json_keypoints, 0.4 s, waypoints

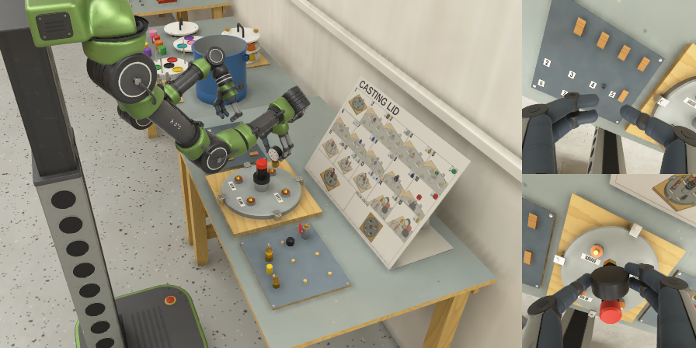R 569 32 975, 0 0 -100, 49 -87 0, 45, tips 0 -31 145, 12 30 146, -12 32 146. L 487 302 972, 0 0 -100, 38 -92 0, 26, tips 0 22 129, 12 -21 131, -12 -21 131. Base. Camera -10 -1317 1987, 29 74 -60, 93 -36 1
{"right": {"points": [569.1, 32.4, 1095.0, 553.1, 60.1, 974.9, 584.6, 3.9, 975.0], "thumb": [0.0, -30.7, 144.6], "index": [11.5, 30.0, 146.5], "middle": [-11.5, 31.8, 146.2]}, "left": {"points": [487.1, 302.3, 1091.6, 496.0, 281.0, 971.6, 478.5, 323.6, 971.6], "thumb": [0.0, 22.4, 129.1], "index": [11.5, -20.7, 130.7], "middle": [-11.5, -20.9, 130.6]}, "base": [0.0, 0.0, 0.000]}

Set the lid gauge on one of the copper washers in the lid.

{"right": {"points": [569.3, 67.7, 1065.6, 554.0, 87.3, 945.6, 583.8, 47.0, 945.7], "thumb": [0.0, -17.3, 141.4], "index": [11.5, 18.3, 144.1], "middle": [-11.5, 19.6, 143.6]}, "left": {"points": [487.3, 302.5, 1091.5, 496.3, 281.3, 971.5, 478.7, 323.9, 971.5], "thumb": [0.0, 21.7, 129.0], "index": [11.5, -20.2, 130.6], "middle": [-11.5, -21.0, 130.6]}, "base": [0.1, 0.0, 0.000]}
